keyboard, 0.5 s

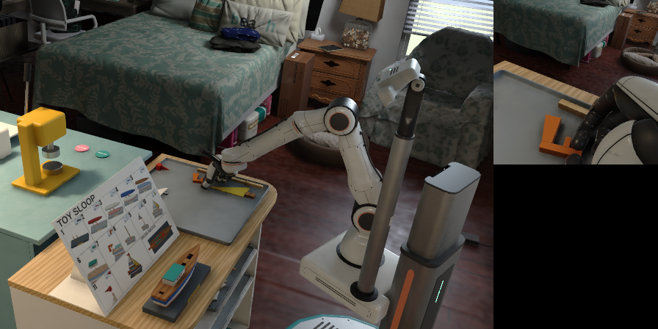R -75 1066 1763, -45 88 14, 20 -5 98, 0, tips 25 52 154, 26 79 156, 9 61 100, -14 57 89, -30 56 81. Base. Camera 1070, 4 48 88, 100 -9 0

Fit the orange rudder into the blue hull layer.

> d1 r27 s1 middle 0 1 -5 ring 0 1 -6 little -1 1 -4
